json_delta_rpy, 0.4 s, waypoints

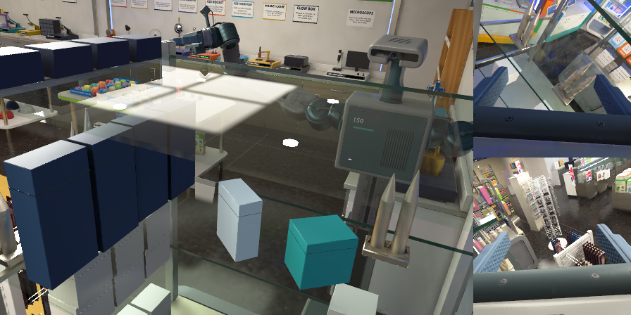R 490 -650 331, 83 -55 -10, -56 -81 -19, 110. L 504 694 274, 81 47 -36, 59 -69 42, 110. Camera 1505 61 486, -84 -38 -40, -43 90 5

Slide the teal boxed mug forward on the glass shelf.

{"right": {"position": {"x": 50.2, "y": 99.3, "z": -98.9}, "rotation": {"roll": 18.8, "pitch": -7.7, "yaw": 9.8}}, "left": {"position": {"x": -0.1, "y": -0.1, "z": 0.2}, "rotation": {"roll": 0.0, "pitch": -0.1, "yaw": 0.0}}}
